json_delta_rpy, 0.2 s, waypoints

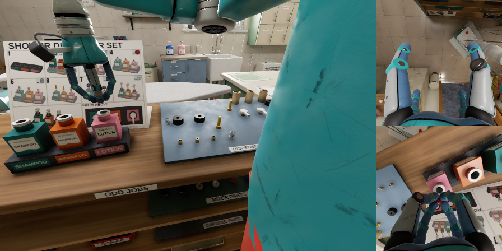R 491 -255 153, 0 -1 -100, 93 -36 0, 8, tips 0 -11 122, 10 0 123, 0 11 122, -12 0 122. L 436 285 323, 0 0 -100, 0 -100 0, 126, tips 0 73 123, 73 0 123, 0 -73 123, -73 0 123. Base. Head -58 31. Camera 124 -76 279, 45 -73 -52, -85 -53 0

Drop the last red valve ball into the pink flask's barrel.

{"right": {"position": {"x": 0.0, "y": -0.1, "z": -8.0}, "grip": 0.00, "thumb": {"thumb_x": 0.0, "thumb_y": 2.7, "thumb_z": -1.2}, "index": {"index_x": -6.0, "index_y": 0.0, "index_z": -2.8}, "middle": {"middle_x": 0.0, "middle_y": -3.9, "middle_z": -1.9}, "ring": {"ring_x": 4.9, "ring_y": 0.0, "ring_z": -2.1}}, "left": {"position": {"x": 0.0, "y": -0.1, "z": 0.0}}, "base": {"forward": -0.2, "left": -0.1, "turn_left": 0.0}}
